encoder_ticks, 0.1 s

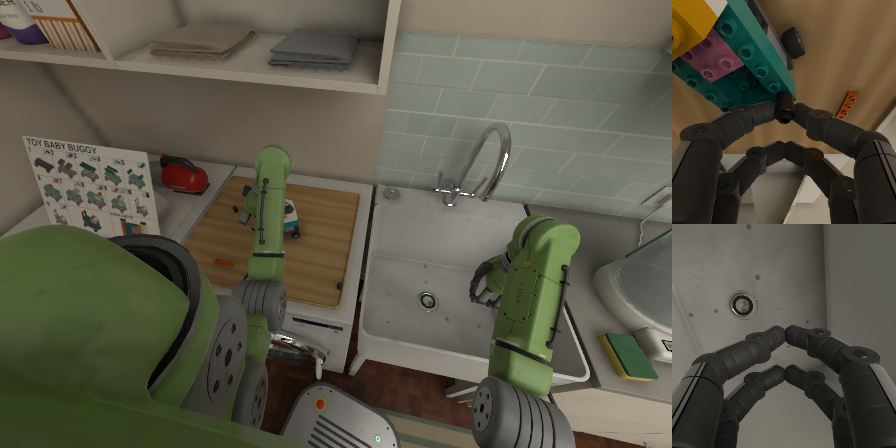R joints 0 -12 78 46 120 149 -68, 511 -181 67, 0 0 -100, -99 -13 0, 0, tips 18 -5 146, 18 8 146, -18 7 146, -18 -6 146. L joints 23 -8 66 65 81 158 87, 427 484 108, -13 42 -90, -97 -26 2, 8, tips 18 12 145, 18 -12 146, -18 -4 146, -18 6 145. Torso joints 690. Base. Camera 102 55 684, 58 26 -77, 43 -90 1
2048,1913,2940,2577,3415,3740,1274,0,18,-5,146,18,8,146,-18,7,146,-18,-6,146,2314,1955,2799,2791,2971,3844,3040,8,18,12,145,18,-12,146,-18,-4,146,-18,6,145,690,0,0,2048

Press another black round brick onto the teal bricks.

2048,1913,2941,2576,3415,3741,1273,0,18,-3,145,18,4,145,-18,3,144,-18,-3,144,2314,1952,2806,2787,2967,3848,3035,0,19,-8,135,17,20,128,-18,26,126,-18,-24,126,690,0,0,2048
